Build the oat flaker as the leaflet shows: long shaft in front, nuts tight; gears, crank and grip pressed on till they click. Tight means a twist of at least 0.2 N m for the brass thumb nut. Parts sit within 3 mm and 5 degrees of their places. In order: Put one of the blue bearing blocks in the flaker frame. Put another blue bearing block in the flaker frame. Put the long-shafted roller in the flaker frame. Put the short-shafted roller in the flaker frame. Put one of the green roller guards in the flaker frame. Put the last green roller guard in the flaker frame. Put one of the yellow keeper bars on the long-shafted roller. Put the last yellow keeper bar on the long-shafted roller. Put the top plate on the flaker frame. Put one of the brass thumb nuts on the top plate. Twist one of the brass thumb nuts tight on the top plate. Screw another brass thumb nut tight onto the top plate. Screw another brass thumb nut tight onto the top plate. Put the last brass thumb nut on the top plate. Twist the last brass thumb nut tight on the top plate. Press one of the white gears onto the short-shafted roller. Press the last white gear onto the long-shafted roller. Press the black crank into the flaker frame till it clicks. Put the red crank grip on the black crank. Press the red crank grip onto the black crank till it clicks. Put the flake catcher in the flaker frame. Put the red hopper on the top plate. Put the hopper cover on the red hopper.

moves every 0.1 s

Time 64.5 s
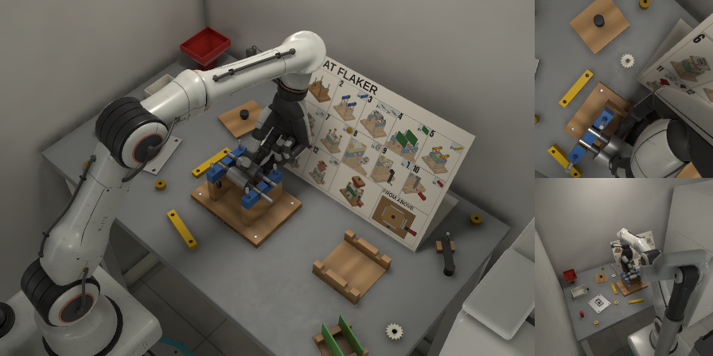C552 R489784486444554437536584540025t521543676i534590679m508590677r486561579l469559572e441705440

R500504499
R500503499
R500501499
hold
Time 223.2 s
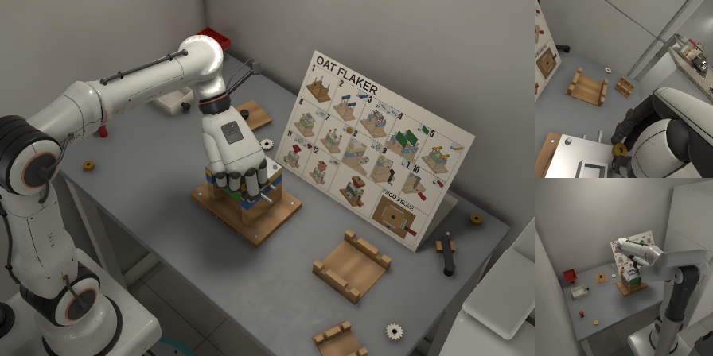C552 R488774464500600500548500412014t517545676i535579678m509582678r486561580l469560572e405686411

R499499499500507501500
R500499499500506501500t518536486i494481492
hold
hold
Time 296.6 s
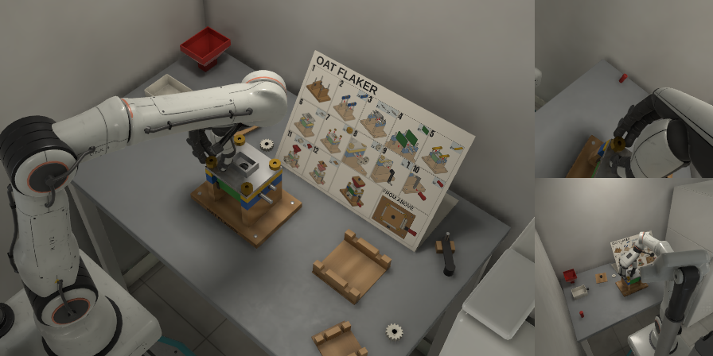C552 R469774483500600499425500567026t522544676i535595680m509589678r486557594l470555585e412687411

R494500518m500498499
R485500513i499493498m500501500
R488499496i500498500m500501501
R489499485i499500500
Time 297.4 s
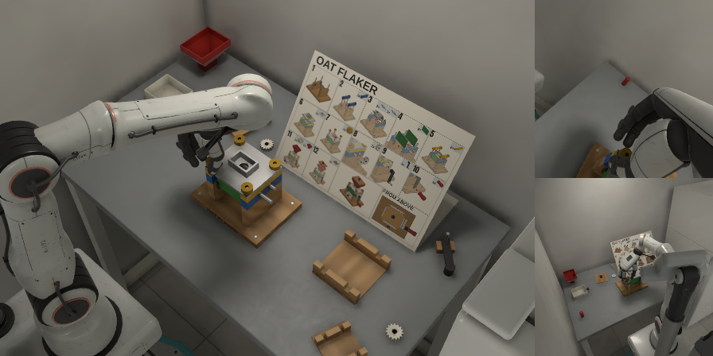C552 R463774480501600500425501567024t523543677i534589678m509589678r486557594l470555585e407686407

R517500498t500503499
R515500509t498498500
R514501512m499493498
R507500513t498497501m499493498
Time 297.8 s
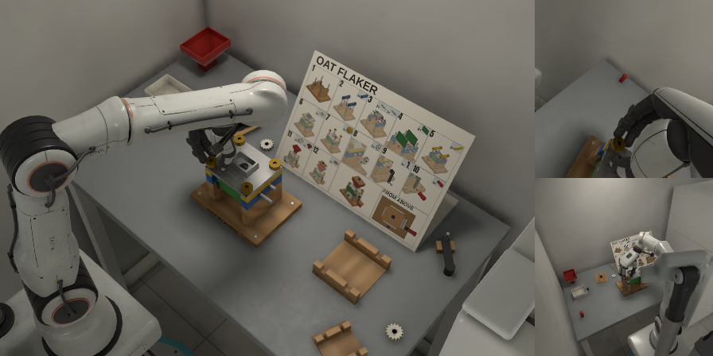C552 R469774483500600499425500567026t522545676i535594679m509589678r486557594l470555585e412687411

R494500517i499495499m500498499
R485499513i499494499m500501500
R487499497
R489499485t502503499i500499500
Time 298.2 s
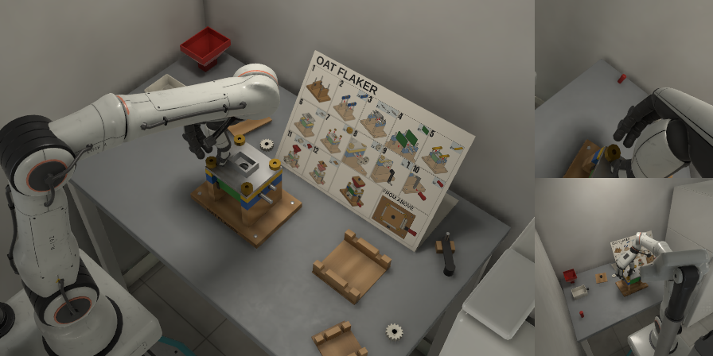C552 R466774485501600499425501566028t517539677i534588678m509589678r486557594l470555585e411687410

R484499486t505505499i500501500
R487499488t507507499
R502499484t506511498
R515499487t504511498
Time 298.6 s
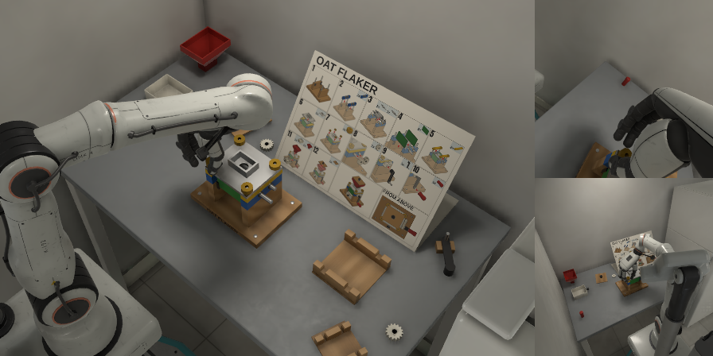C552 R464774479501600500425501567023t523545676i534589678m509590678r486557594l470555585e406686407

R517500498t500503500
R515501509t498498501
R514501512m500493498
R507500513
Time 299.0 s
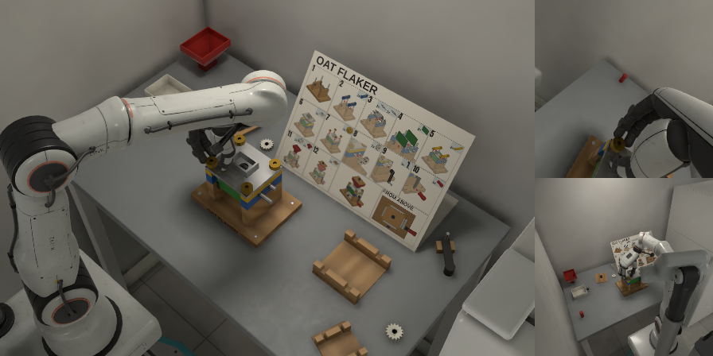C552 R469774483500600499425500567026t522545677i535594679m509589678r486557594l470555585e412687411

R494499517i499495499
R486499513i499494499m500501500
R488499496
R493499486i499500500
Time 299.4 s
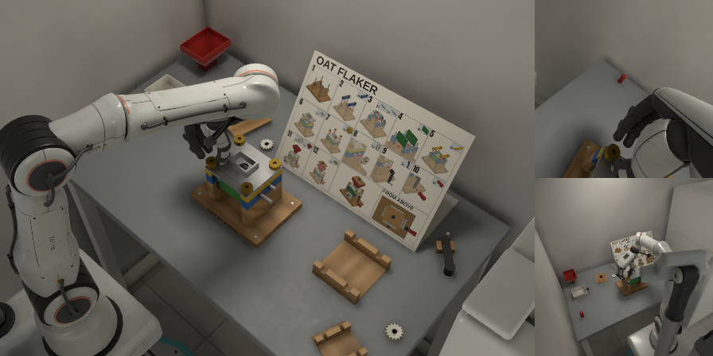C552 R466774485501600499425501566027t517540677i534588678m509589678r486557594l470555585e411687411

R496499489t505504499i500501500
Rt506505499
Rt506506499
hold
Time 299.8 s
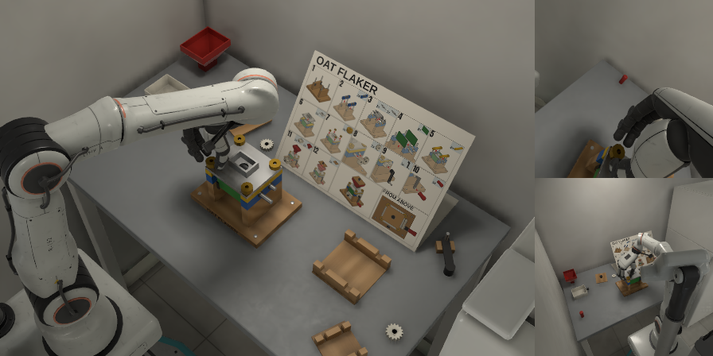C552 R466774484501600499425501567028t520540677i534589678m509589678r486557594l470555585e410686409

Rt505508498
hold
Rt504509498
Rt504509498
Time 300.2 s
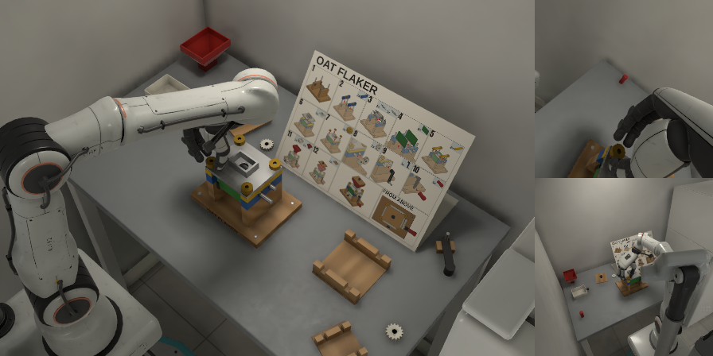C552 R466774484501600499425501567027t521540677i534589678m509589678r486557594l470555585e410686409

R496499500t504510498
R489499498
R483499494t503511498
R493499488t503513497
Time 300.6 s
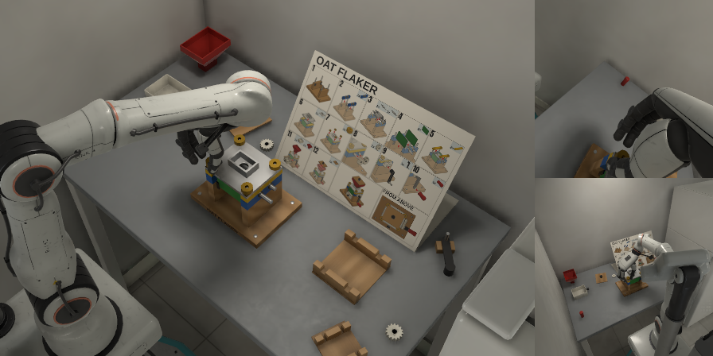C552 R462774482501600499425501567025t525543677i534589678m509589678r486557594l470555585e407686408

R510499484t500514497
R518499492
R515500505t497496501
R514500511t497492502m499494499
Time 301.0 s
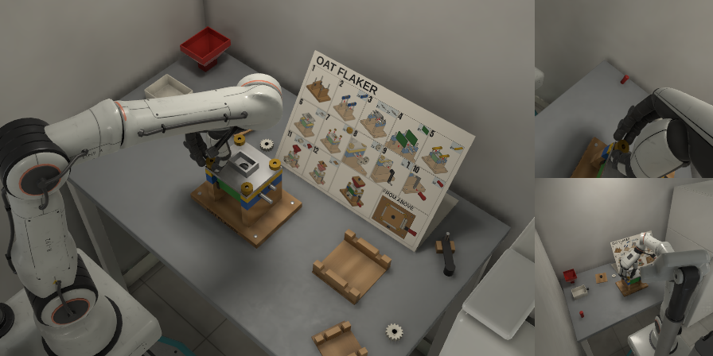C552 R468774481500600500425500567021t523550675i534590678m509594679r486557594l470555585e410686409

R512500512t497492502m499493498
R501500515m500495498
R488500518i498493498m500499499
R485499505t500499500i499496499m500501501
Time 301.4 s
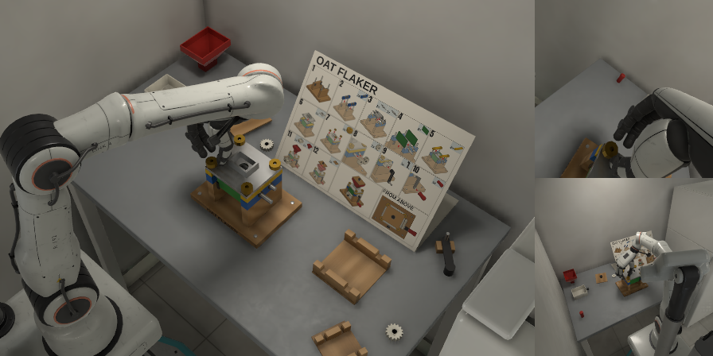C552 R468774487500600499425501567024t521544677i534589678m509587677r486557594l470555585e413687412

R489499489i500499500m500502501
R487499484i500501501
R483499487t506505499
R493499486t507508499
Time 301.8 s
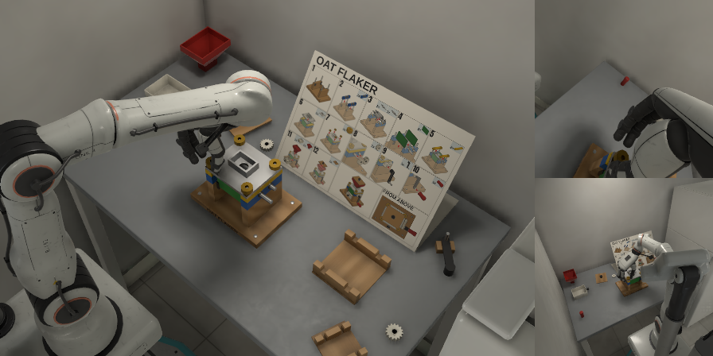C552 R462774482501600500425501567031t520537678i533589678m509589678r486557594l470555585e407686408

R510499483t506511498
R517499492t503507499
R516500505t499500500
R514501511m500494498
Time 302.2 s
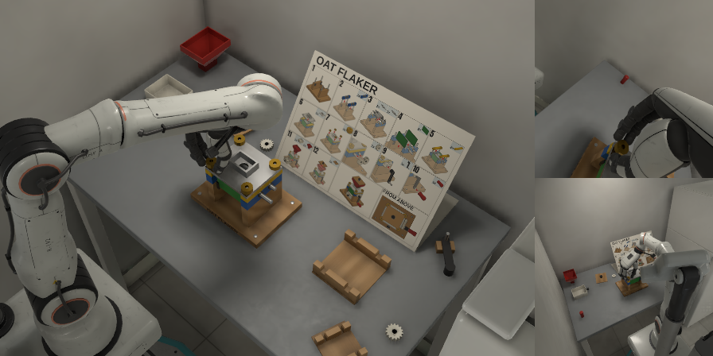C552 R468774481500600500425500567025t523546676i534591679m509594679r486557594l470555585e410686409

R512500512m500493498
R500499515i500496498m500495498
R488500517t499499500i499493498m500499500
R485500505m500501500
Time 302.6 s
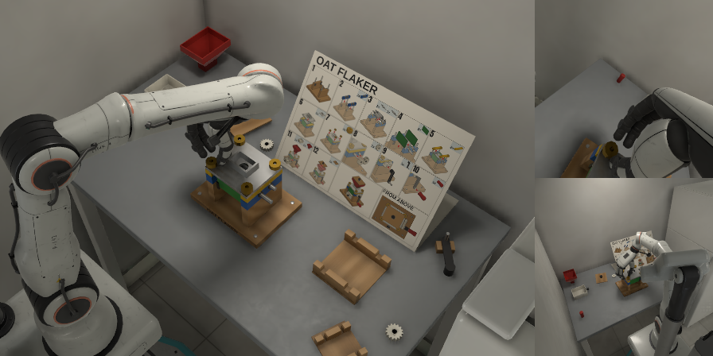C552 R467774487500600499425501567026t520541677i534588678m509588677r486557594l470555585e413687412

R489499489i500499500m500502501
R487499485i500501501
R483500488t506505500
R493499486t507508499i500501500
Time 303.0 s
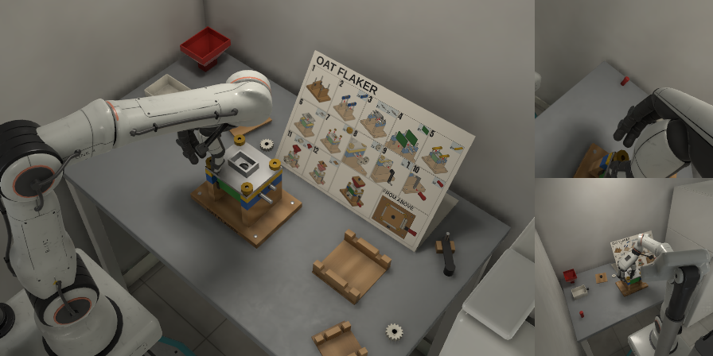C552 R463774482501600499425501567032t518536678i534589679m509589678r486557594l470555585e407686408

R510499483t506512499
R517499492t503508499
R515500505t499500500
R515501512t498497500m499493498
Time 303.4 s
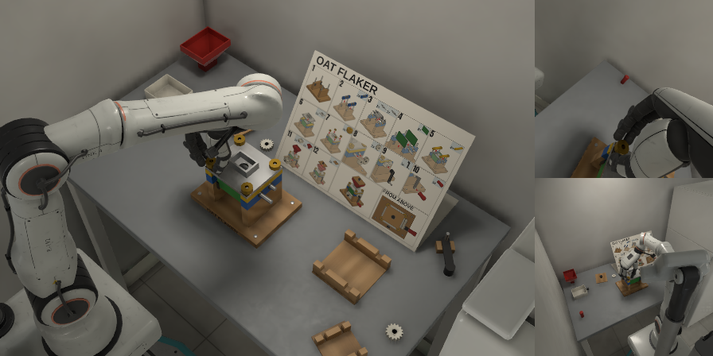C552 R468774481500600500425500567025t523546676i534591678m509593679r486557594l470555585e410686409

R512500512m499493497
R500499515t499498500i499496499m499494498
R488499518i498493499m500499500
R486500505i499495499m500501501
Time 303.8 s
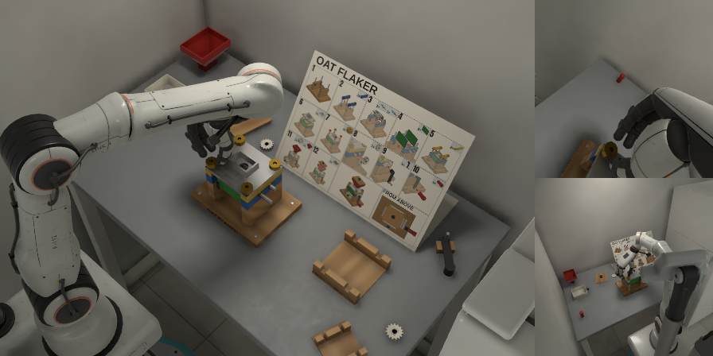C552 R467774487501600499425501567026t520541677i533589678m509587677r486557594l470555585e413687412

R490499488i500499500m501502501
R487499484t503504500i501501500
R482500487t507505500m500501500
R493499487t506508499i500501500
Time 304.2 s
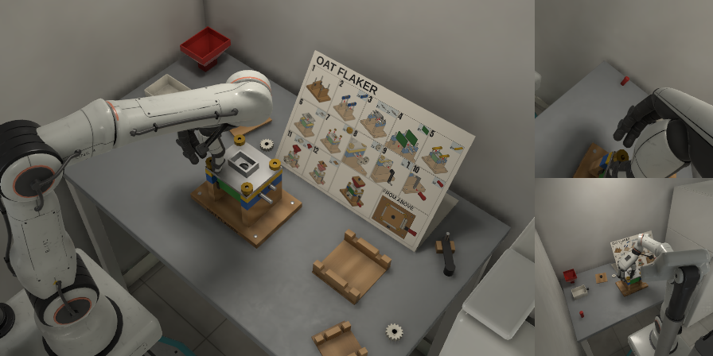C552 R462774482501600500425501567030t520537678i534589678m509589678r486557594l470555585e407686408

R509499484t507512498
R517499492
R515500505t499500500
R514500511t498498500m500494498
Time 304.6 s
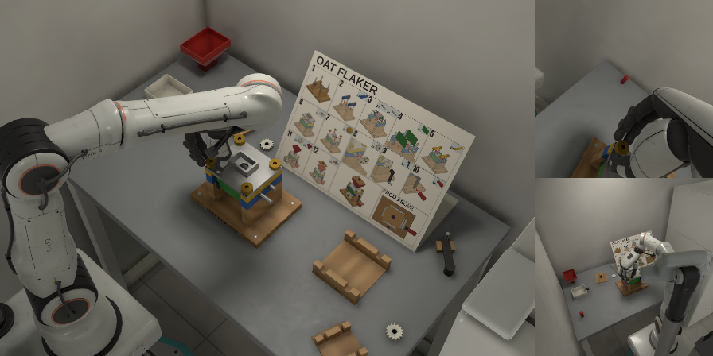C552 R468774481500600500425500567024t523546676i534590678m509593679r486557594l470555585e410686409

R513500512t498497500m500492498
R501500516
R488500518i499493499m500499500
R485499505i499496499m500502500
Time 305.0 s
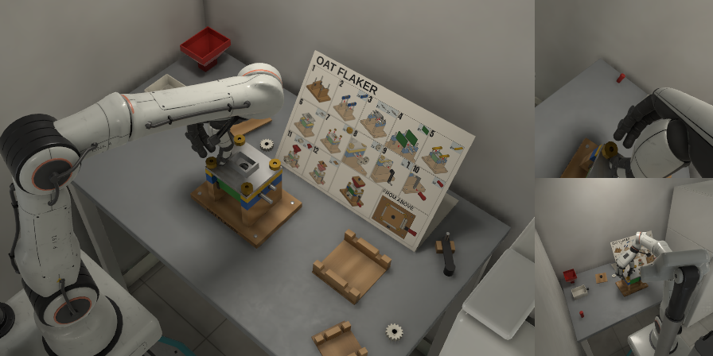C552 R467774488500600499425501567026t520541677i534589678m509588678r486557594l470555585e413687412

R490499488t500501500i500499500
R487499484i500501500
R482499487t507505500
R493499486t507508499
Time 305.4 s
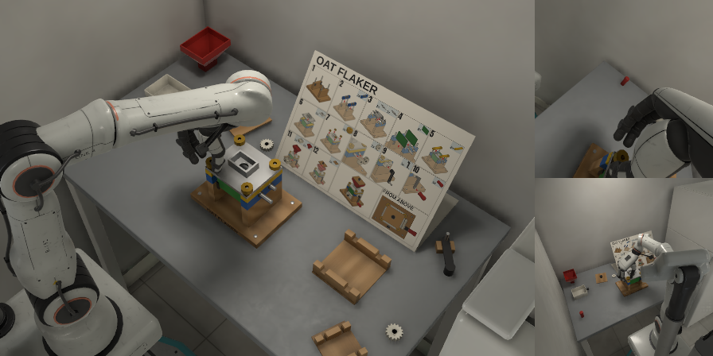C552 R462774482501600500425501567030t520538678i534589678m509589678r486557594l470555585e407686408

R509499484t507512498
R517499492t501505499
R515500504t498500500
R506501510t498498501m499494499
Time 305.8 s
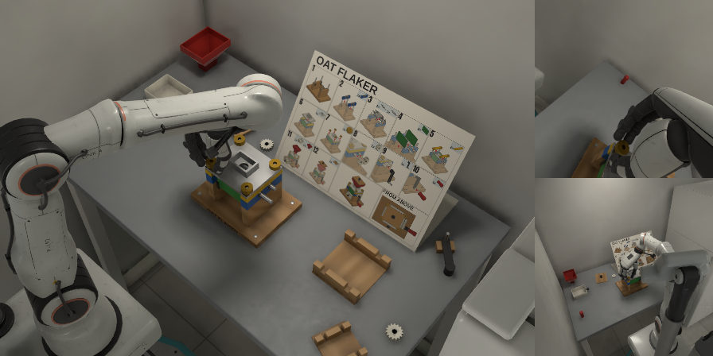C552 R468774481500600500425500567025t522546676i534590678m509594679r486557594l470555585e410686409

R498501509m499492498
R495500505i500499500m499494499
Rt499499500m500499500
Rm500501500
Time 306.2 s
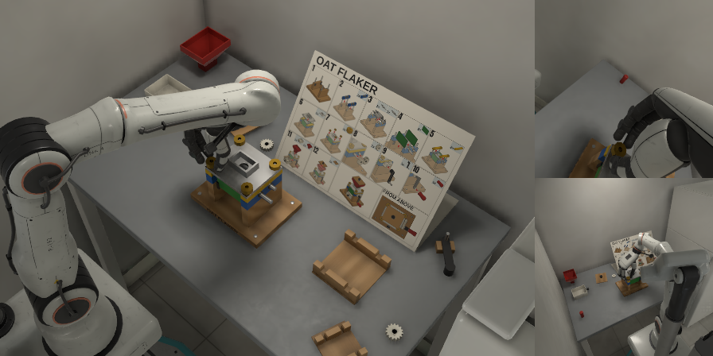C552 R466774483500600499425501567024t521543677i534589678m509588678r486557594l470555585e410686409

hold
Rt500504499i500497500m500498500
Rt500506500i500495500m500496500
Rt500501500i500494500m500495500
Ri500494500m500495500
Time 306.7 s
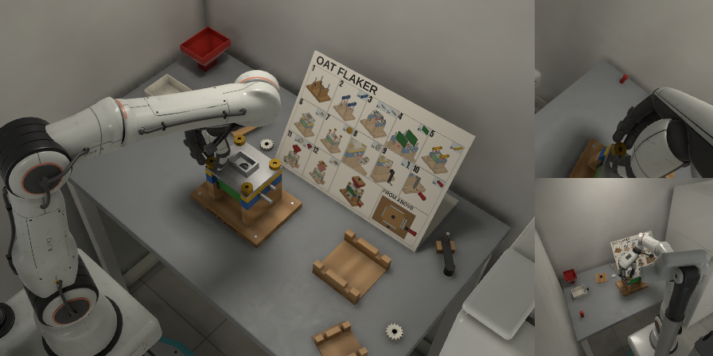C552 R466774483500600499425501567019t521544677i534585679m509585678r486557594l470555585e410686409

Ri500499499m500495500
Rt501509498i499497499m500499499r500500499
Rt502523494i498491497m500494497r500501496l500501497
Rt503529491i498487496m500491495r500500496l501500496
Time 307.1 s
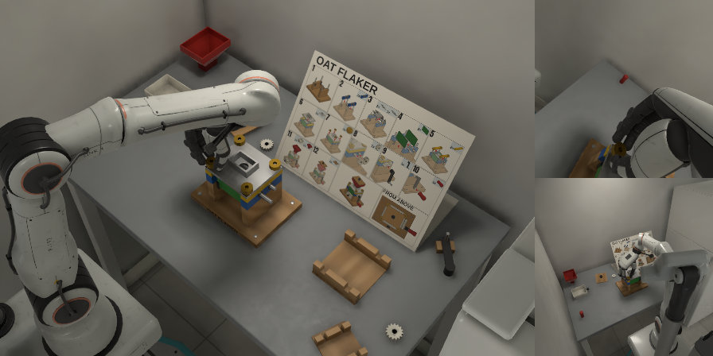C552 R466774483501600499425501567017t521545677i534584678m509583678r486557593l470555584e410686409

Rt503528490i497487495m499489494r500500496l501501496
Rt503530489i497485495m499487494r500500496l501501496
Rt504533487i496484494m499486493r500500496l501501496
Rt504534487i497483494m500486493r500501496
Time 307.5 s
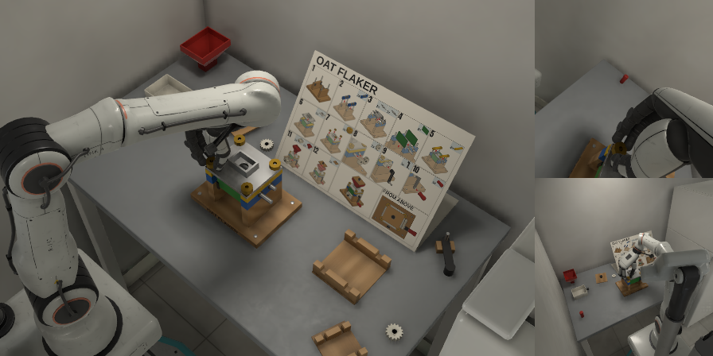C552 R467774482501600499425501567014t521547677i534583678m508582677r486557587l470557578e410686409

Rr500501496l500501497
R499499500500501500500t504534487r500501496l500501497
R499499500500507500500
R499499500500514500500r499501497l500501497
